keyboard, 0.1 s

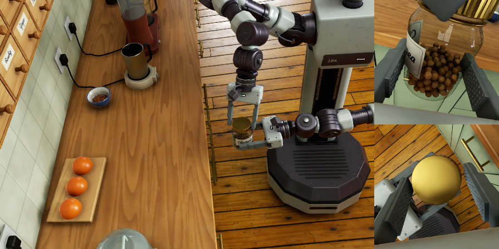R 56 991 861, -15 90 -41, -94 0 34, 71. L 47 1061 861, -99 10 -5, -5 0 100, 70. Camera 1118, -10 74 66, 99 13 0

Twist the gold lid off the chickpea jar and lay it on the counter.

R> d1 i4 l2 L> x9
